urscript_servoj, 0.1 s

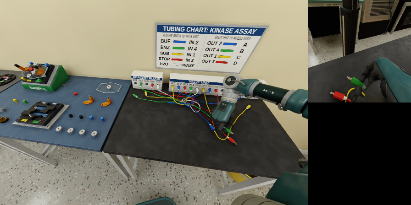R joints 108 77 -125 92 -57 101 89, 330 -399 57, -39 -23 -89, -38 92 -7, 0, tips 20 36 106, 19 57 106, 6 45 62, -10 43 56, -22 42 51. Torso joints 659. Base. Head -12 46. Camera 131 -22 531, 68 -14 -72, -20 -98 0
servoj([1.8850, 1.3369, -2.1752, 1.5984, -0.9905, 1.7678, 1.5593])
rq_move(255)
set_thumb([0.020, 0.036, 0.106])
set_index([0.019, 0.057, 0.106])
set_middle([0.006, 0.045, 0.062])
set_ring([-0.010, 0.043, 0.056])
set_little([-0.022, 0.042, 0.051])
set_torso([0.659])
set_base([0.000, 0.000, 0.0000])
set_head([-0.2021, 0.8043])

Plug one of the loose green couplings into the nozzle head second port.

servoj([1.8749, 1.3682, -2.1526, 1.7225, -0.9359, 1.6697, 1.7414])
set_thumb([0.023, 0.056, 0.095])
set_index([0.023, 0.040, 0.095])
set_ring([-0.011, 0.043, 0.055])
set_little([-0.022, 0.041, 0.051])
set_base([0.000, 0.000, -0.0003])
